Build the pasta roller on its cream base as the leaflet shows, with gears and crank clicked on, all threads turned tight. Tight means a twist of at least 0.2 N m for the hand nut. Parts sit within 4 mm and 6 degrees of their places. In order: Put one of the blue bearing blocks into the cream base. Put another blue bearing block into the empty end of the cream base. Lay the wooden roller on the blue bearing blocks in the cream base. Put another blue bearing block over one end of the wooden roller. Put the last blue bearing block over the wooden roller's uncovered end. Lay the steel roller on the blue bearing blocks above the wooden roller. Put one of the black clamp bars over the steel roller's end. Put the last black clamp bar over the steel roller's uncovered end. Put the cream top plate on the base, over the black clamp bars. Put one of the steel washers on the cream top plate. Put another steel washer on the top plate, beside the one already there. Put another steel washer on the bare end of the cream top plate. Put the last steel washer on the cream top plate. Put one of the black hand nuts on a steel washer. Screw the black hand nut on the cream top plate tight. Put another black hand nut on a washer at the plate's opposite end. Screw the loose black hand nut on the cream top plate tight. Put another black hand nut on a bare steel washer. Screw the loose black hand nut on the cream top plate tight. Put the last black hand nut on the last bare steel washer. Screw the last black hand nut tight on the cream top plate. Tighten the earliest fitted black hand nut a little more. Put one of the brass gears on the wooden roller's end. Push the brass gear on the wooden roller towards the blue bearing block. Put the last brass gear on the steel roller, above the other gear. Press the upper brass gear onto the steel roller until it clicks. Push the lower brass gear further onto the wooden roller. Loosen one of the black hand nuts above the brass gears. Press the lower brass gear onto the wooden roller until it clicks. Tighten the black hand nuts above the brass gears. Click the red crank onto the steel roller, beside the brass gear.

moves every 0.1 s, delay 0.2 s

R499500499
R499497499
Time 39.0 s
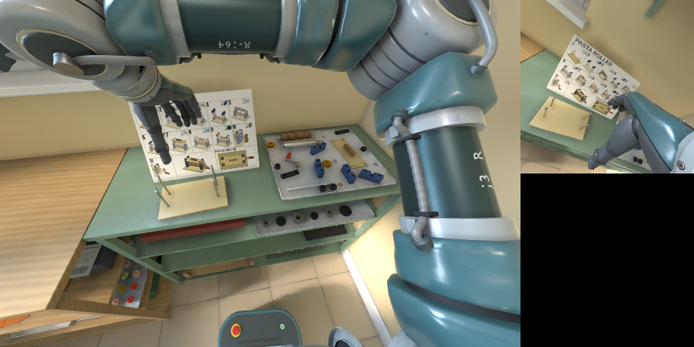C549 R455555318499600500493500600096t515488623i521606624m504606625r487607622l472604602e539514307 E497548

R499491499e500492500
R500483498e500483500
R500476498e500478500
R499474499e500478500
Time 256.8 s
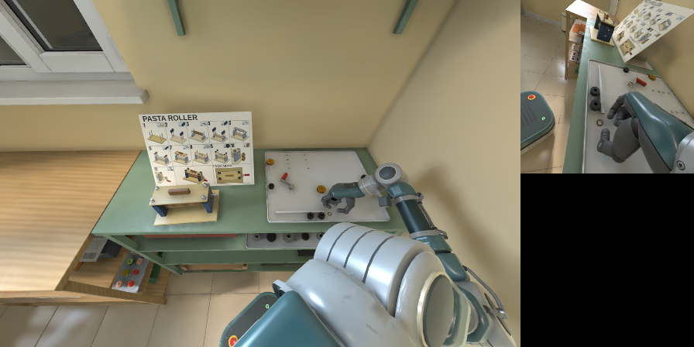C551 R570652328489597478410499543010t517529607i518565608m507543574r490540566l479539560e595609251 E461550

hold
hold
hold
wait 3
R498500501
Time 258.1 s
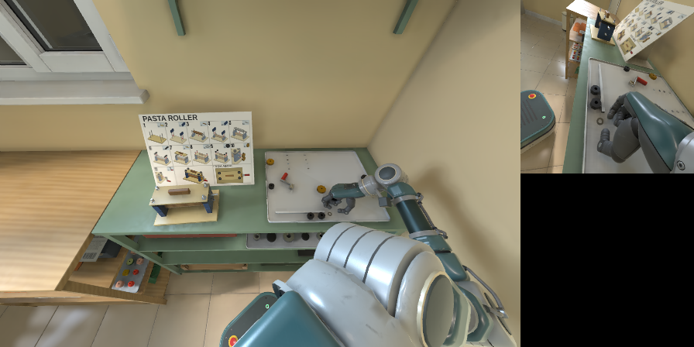C551 R570653328489597478409500542010t517529607i518565608m507543574r490540566l479539560e596609251 E461550

R494503498500507500500
R495503498500507500500
R495503498500507500500
R495503498500506500500
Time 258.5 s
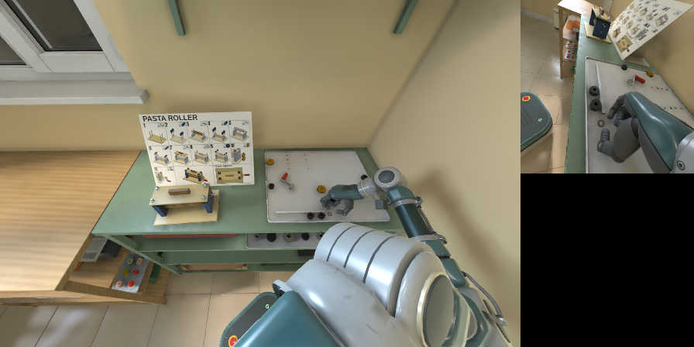C551 R568654328488597479413499549010t517529607i518565608m507543574r490540566l479539560e594611248 E461550

R495504498500505500500
R497505499500503500500
R498505499
R499499499
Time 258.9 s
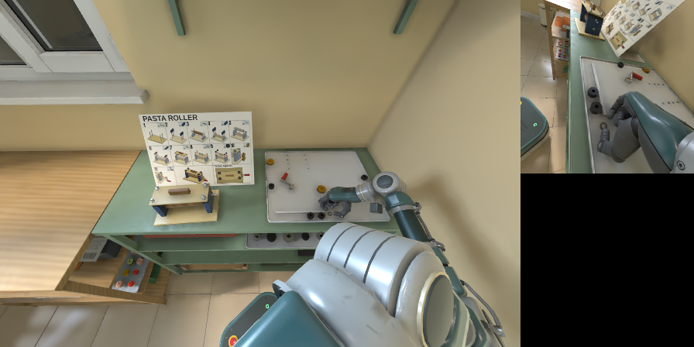C551 R567655327486597480418499557010t517529607i518565608m507543574r490540566l479539560e592612245 E461550

hold
Ri500501500
hold
hold
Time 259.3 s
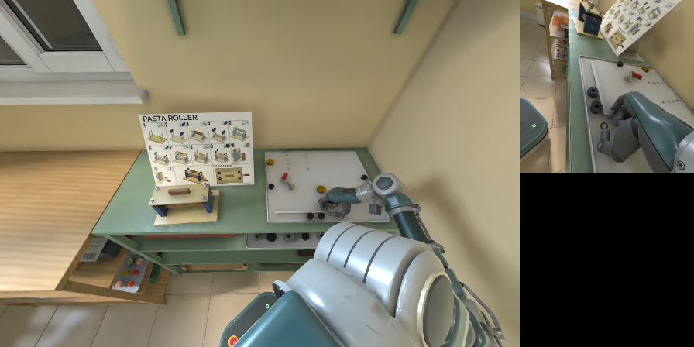C551 R566656327485597481418499558010t517529607i518565608m507543574r490540566l479539560e592613244 E461550

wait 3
R499500500
R499501500
hold
hold
R498501500
hold
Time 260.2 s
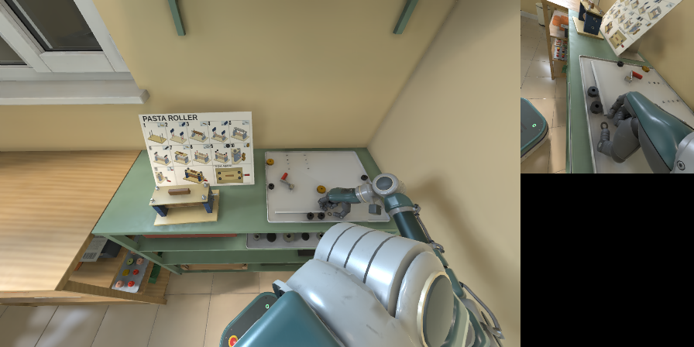C551 R566656327485597481418499557010t517529607i518565607m507543574r490540566l479539560e592613245 E461550

Ri500500501
R499500499
hold
R499500500500502500500
R499499499500509500500
R498499499500513499500
R499499499500509499500
R499500500
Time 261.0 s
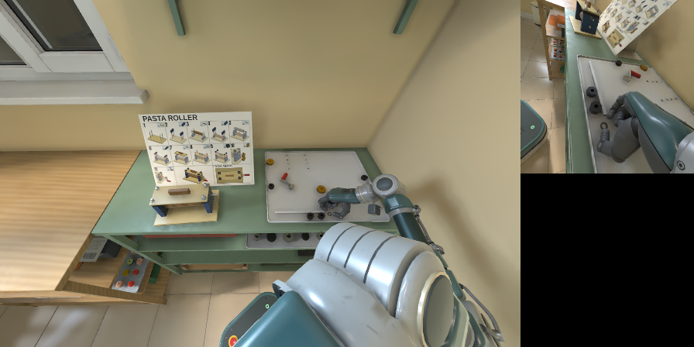C551 R566656327484597481422499562010t517529607i518565608m507543574r490540566l479539560e591613243 E461550

R499502500
R499504500
R499504500
R499504500
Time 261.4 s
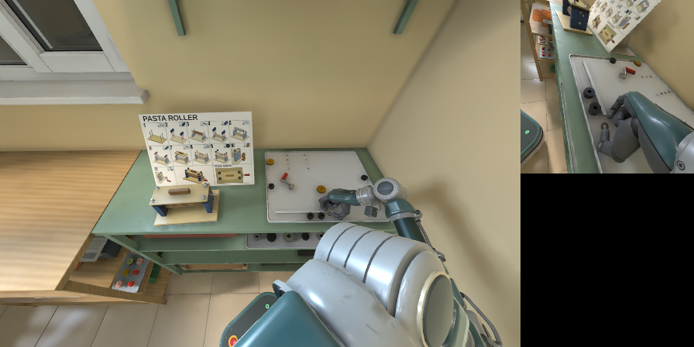C551 R566656327483597483427500568010t517529607i518565608m507543574r490540566l479539560e590614240 E461550

R499500500
hold
hold
hold
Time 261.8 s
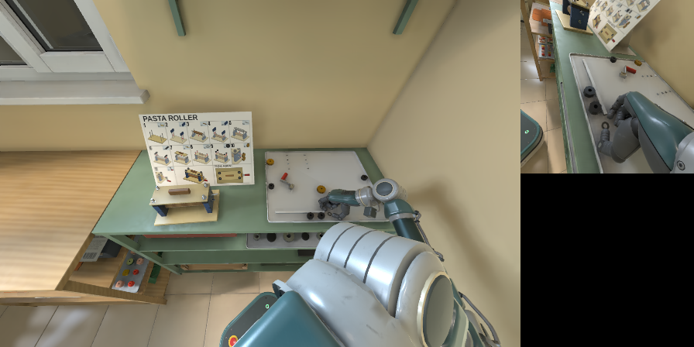C551 R566657327483597483427500568010t517529606i518565608m507543574r490540566l479539560e590614241 E461550

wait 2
Rt500502500i500497500
Rt500505500i500494500
hold
Ri501494500
R498501499i501494500
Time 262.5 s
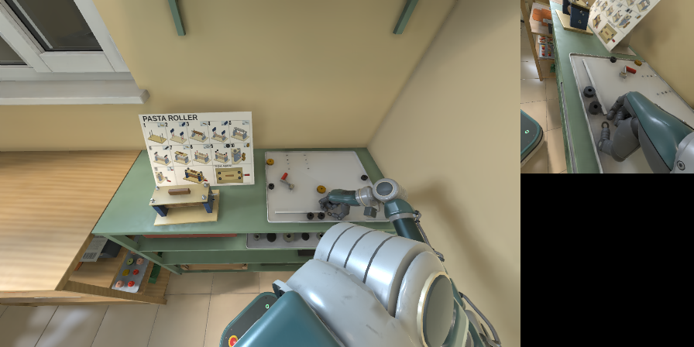C551 R566657327483597483427500568005t518532607i518561608m507543574r490540566l479539560e590614241 E461550

Ri501497500
Rt500500499i500498498r500500499l500500499
Rt501502498i501497497m500500497r500500497l500500497
R499501500l501500497
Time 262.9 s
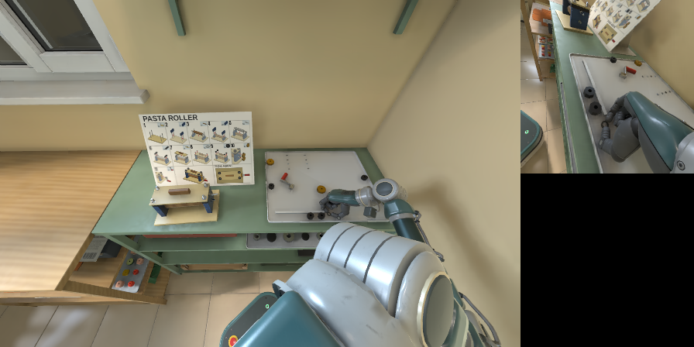C551 R566657327483597483427499568002t517533607i519558609m507543574r490540566l479539560e590614241 E461550

Rt501504498i501495498m500500497r500500497
R499500500m500500497r500500497l501501497
hold
Rm500500497r500500497l500500498
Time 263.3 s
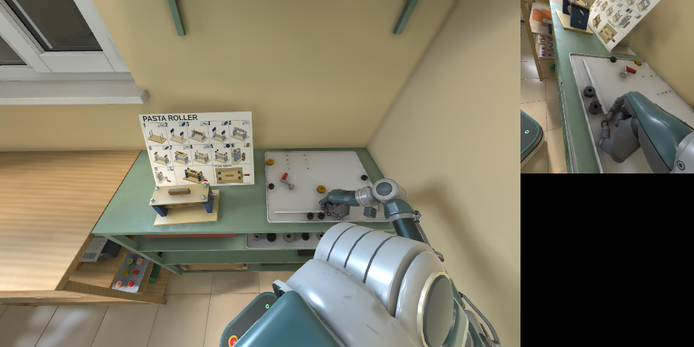C551 R566657327483597483427500568002t518533606i519558608m507543571r490540563l479539557e589614241 E461550

R499499500m500500497r500501497l500501498
R497490500
R494479500500499500500t499503499m500501498
R478474501500497500500t499501499i500496498r500502500
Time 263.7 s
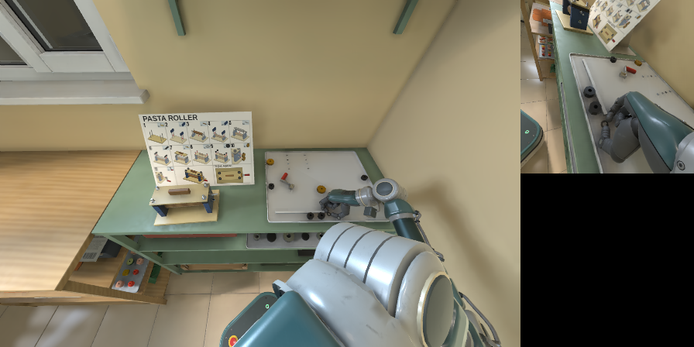C551 R566657327483597483427500568002t518533606i519558608m507543567r490540559l479540553e590614241 E461550

R460475503500494500500m500501501r500501501l500500501
R448476505500493500500t500502498
R445477506500492500500t500502499m500500502r500500501
R445478505500492500500
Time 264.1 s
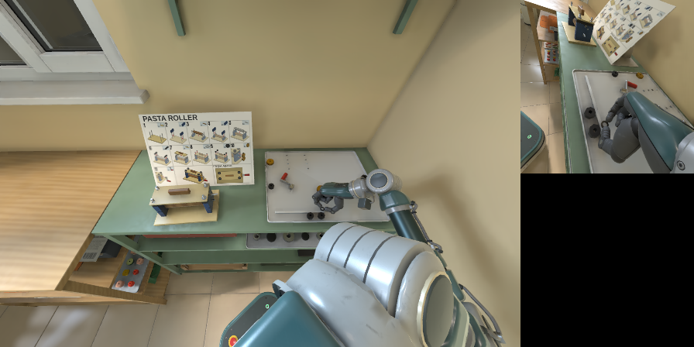C551 R554646328484597482423499563003t518533607i518558608m507544566r490542559l478541553e591613243 E461550

R446479505500492500500
R446479505500492500500
R446479505500492500500t500503498i501496498
R446479505500492500500m500500499
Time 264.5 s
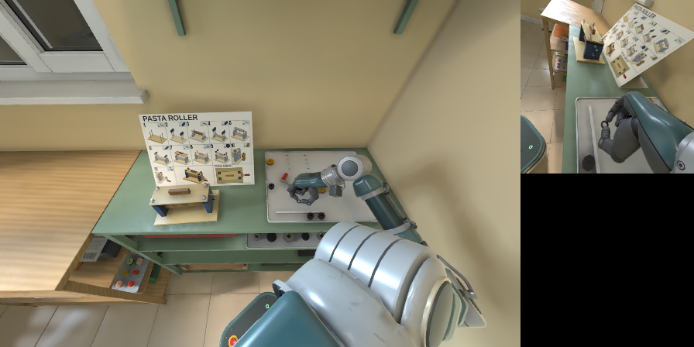C551 R531637330487597480416500554003t518533607i518558608m507544567r490542560l478541554e592614257 E461550

R446478504500492500500i501495498r500500499
R446479505500493500500m500500498l500500499
R445480505500493500500r500501498
R444483506500492501500i501495497m500500498e474491555
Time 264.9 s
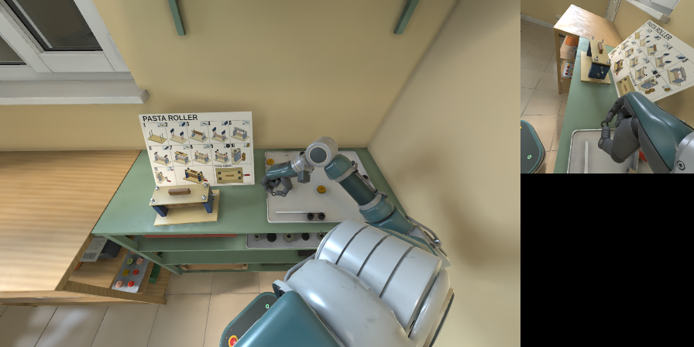C551 R508627332490597478410500543003t518533607i518558609m507544567r490542559l478541554e590612279 E461550

R443486506500492501500e465496550
R442490506500492501500e456502544
R442494506501492501500e449507537
R441498505501491501500e443510529
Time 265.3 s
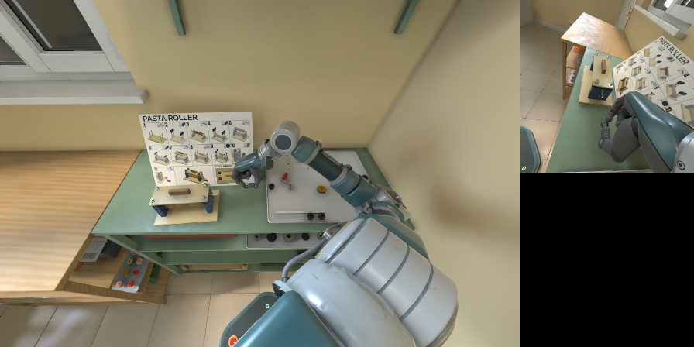C551 R483621334493597477405501531003t518533607i519558609m507544565r490543558l478541553e579607303 E461550

R440500505500491501500
R440501506500491501500
R440501506501492501500
R441501505501492501500
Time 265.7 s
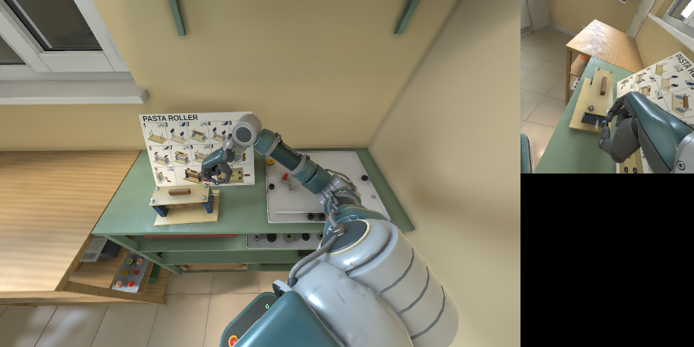C551 R458620337496597475402501518003t518533607i519558609m507544564r490543558l478541553e555610317 E461550

R441501505501492501500
R441501505500491501500
R441500505500491501500
R444501505501492501500
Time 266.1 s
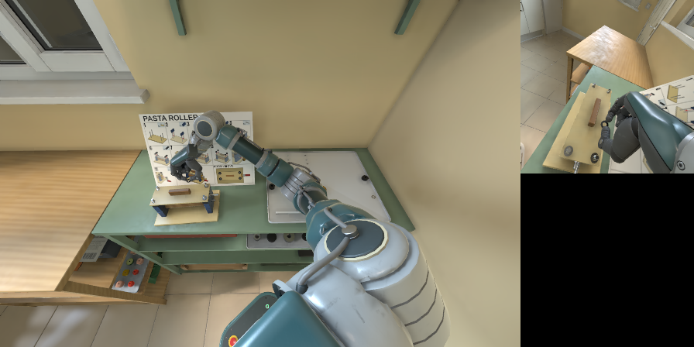C551 R433621339499597475400501506003t518533607i519558609m507544564r490543558l478541553e529609322 E461550

R449503505501493501500
R464507503500495501500
R480512501500497501500
R492510500
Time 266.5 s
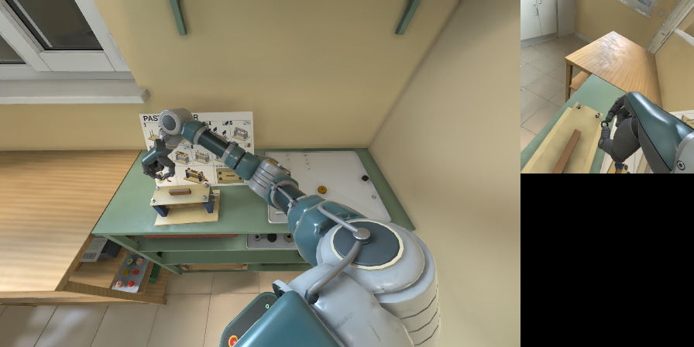C551 R411622341502597475400501494003t518533607i519558609m507544564r490543558l478541553e506602323 E461550

hold
R500500498
hold
hold
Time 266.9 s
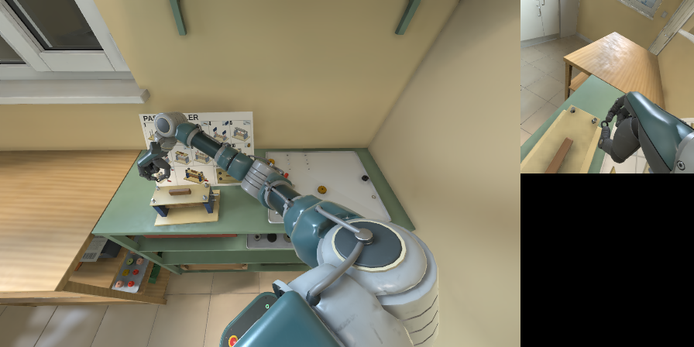C551 R407626342502597475400500492003t518533607i519558609m507544564r490543558l478541553e500601322 E461550

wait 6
R501499498
R501499497
hold
hold
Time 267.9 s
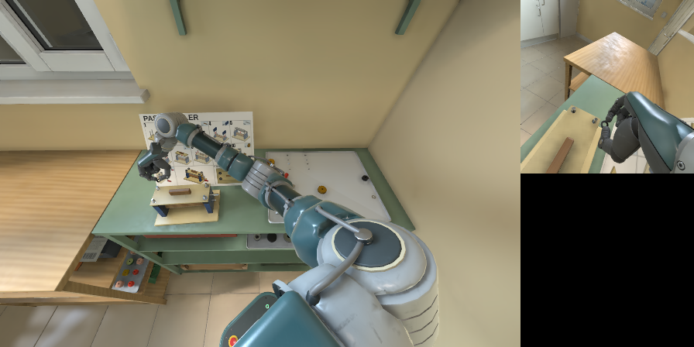C551 R408626341502597475400500492003t518533607i519558609m507544564r490543558l478541553e501601322 E461550

hold
R500500493
R499501488
R499501486
R499500488
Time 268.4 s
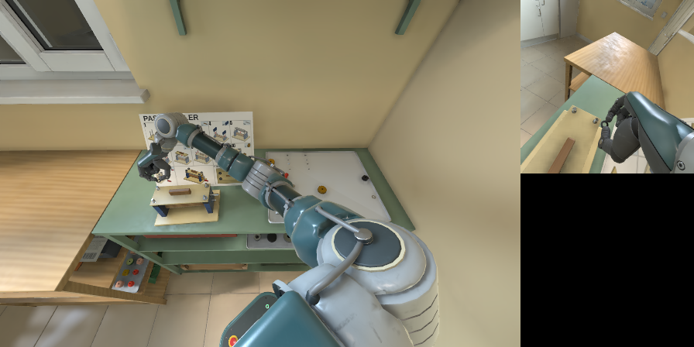C551 R408626340502597475400500492003t518533607i519558609m507544564r490543558l478541553e501602322 E461550

R499501492
R499502497
hold
R499500499
